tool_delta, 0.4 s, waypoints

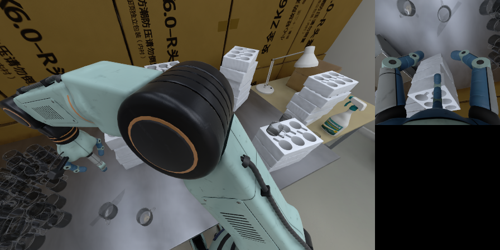R -317 441 232, 2 100 0, -87 2 49, 62, tips 0 -39 146, 34 19 146, -34 20 146. Base. Head -22 47. Camera 1505, 0 73 68, 100 0 0

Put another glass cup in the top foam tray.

R565564556499501501501t500501500i499500500m501500500 B500500500
